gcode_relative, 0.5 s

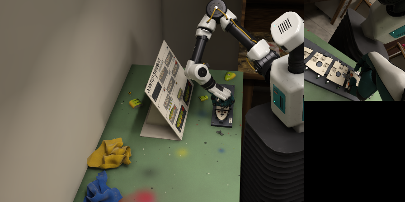R 246 -213 52, -3 7 -100, -83 56 6, 9, tips 18 30 107, 18 64 108, 6 43 70, -10 42 61, -22 39 56. Base. Camera 958 1012 1226, -22 -75 -63, -94 33 -5

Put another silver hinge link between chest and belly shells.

G91 G1 X1.0 Y1.3 Z9.9 A0.0 B0.0 C0.0 S8.8
M100 (middle) 0.0 -0.1 2.2
M100 (ring) 0.1 -0.2 3.4
M100 (little) 0.2 -0.5 1.4
